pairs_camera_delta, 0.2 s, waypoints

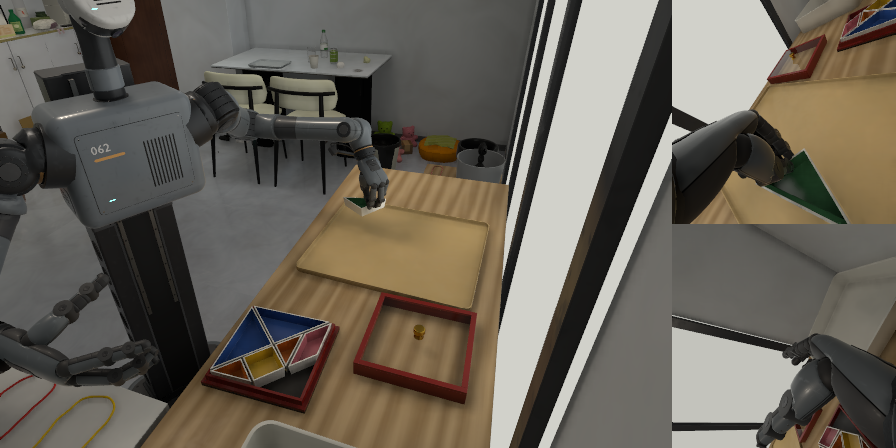R -276 118 558, 76 -50 42, 64 67 -36, 96, tips 17 -13 122, 29 106 123, 6 107 125, -18 107 121. L 104 -62 1326, 0 83 55, -53 -47 70, 0, tips 16 -40 123, 24 -53 125, 6 -53 124, -13 -42 56. Base. Camera 766, -2 -84 -54

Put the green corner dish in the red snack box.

R: position x=+0 y=+1 z=+0 thumb thumb_x=+0 thumb_y=+0 thumb_z=+0 | L: position x=+20 y=+31 z=-87 rotation rx=+0.4 ry=-4.7 rz=-2.3 thumb thumb_x=+7 thumb_y=-36 thumb_z=-21 index index_x=-2 index_y=+21 index_z=-10 middle middle_x=+0 middle_y=+17 middle_z=-10 ring ring_x=+0 ring_y=+0 ring_z=+0 | base forward=+0 left=+0 turn_left=+0.0
